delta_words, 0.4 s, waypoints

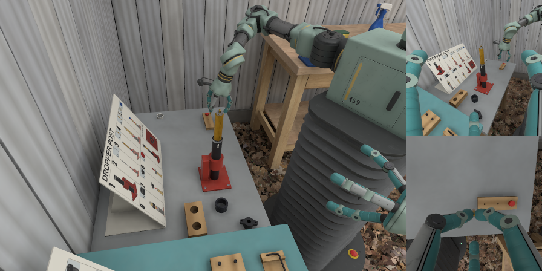R 55 659 936, -27 96 2, 35 8 93, 39, tips 0 -10 146, 8 5 146, -55 32 147. L 304 414 346, -67 7 74, 66 -39 64, 142, tips 0 82 147, 71 -41 147, -71 -41 147. Base. Camera 799, 2 66 75, 100 -3 0

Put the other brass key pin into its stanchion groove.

R right 5 up 96 near 97 tipaway 5 ccw 29 tipleft 1 close 4t500502500i498497498m501499501 L right 0 B500500500
